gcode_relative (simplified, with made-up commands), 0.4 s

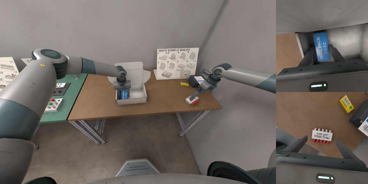R 581 -517 74, 9 5 -99, 43 -90 0, 128. L 667 77 19, 4 0 -100, 5 -100 0, 66. Base. Head -4 47. Camera 136 -8 646, 67 -5 -74, -7 -100 0

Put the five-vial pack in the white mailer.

T1 G91 G1 X2.3 Y2.0 Z-31.4 A0.1 B0.1 C-0.5 S127.6
T2 G91 G1 X0.1 Y0.1 Z24.1
